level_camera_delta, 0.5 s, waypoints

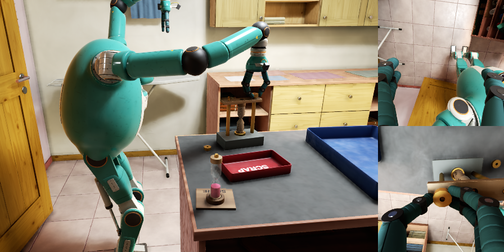R 262 283 1167, 0 100 0, -96 0 -28, 21, tips 0 -19 145, 12 19 147, -12 19 147. L -126 59 1737, 0 100 0, 16 0 -99, 126, tips 0 75 145, 12 -74 147, -12 -74 147. Base. Camera 1355, 0 34 94, 100 1 0

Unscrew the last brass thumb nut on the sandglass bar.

R501500500500575500511t500494500i500505499m500506499 L500500500 B500500500
